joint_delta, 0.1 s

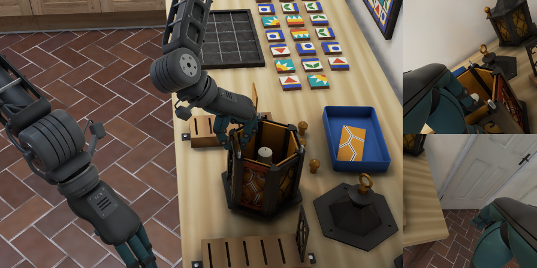R joints -45 15 0 119 13 -35 -4, 265 -259 1005, 1 0 -100, 98 17 1, 96, tips 15 -12 123, 21 106 124, 4 106 125, -13 107 122. L joints -30 5 -48 95 118 87 -64, 181 85 965, 9 8 -99, -55 -82 -11, 12, tips 14 -23 124, 24 -51 126, 6 -51 126, -10 -43 56. Torso joints 701. Base. Camera 733 -499 1752, -55 47 -69, 65 76 0

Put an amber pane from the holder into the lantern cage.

R500500500500501500500500 L507494502477501490511499t500500500i499502499m500502500r500500500 B500500500
